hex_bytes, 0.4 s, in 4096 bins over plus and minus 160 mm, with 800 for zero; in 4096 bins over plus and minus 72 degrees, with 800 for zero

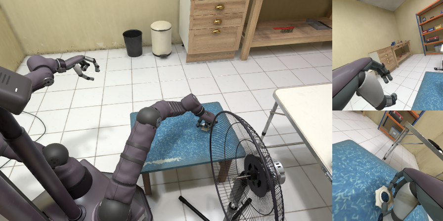R 222 988 897, 0 100 0, 100 0 6, 19, tips 15 17 122, 16 66 123, 7 36 68, -9 36 59, -23 34 53. L -373 613 926, 54 81 21, -39 47 -79, 34, tips 15 -17 139, 24 -66 140, 6 -66 141, -9 -32 70, -22 -32 62. Camera 1406, -1 69 73, 100 2 0

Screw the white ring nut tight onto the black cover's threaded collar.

8007F87C78067FB800F7E800800800800800800800800800800800800800800800800800800800800800B39800800800800800800800800800800800800800800800
